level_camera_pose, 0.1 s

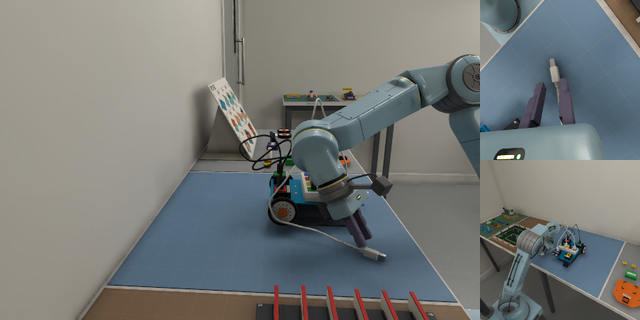R 221 339 612, 43 85 -29, -57 0 -82, 23. Base. Camera 376, 0 29 96, 100 1 0
R555585403543585471443500418023 B500500500

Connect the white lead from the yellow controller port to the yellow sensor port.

R558588402542586471444500417023
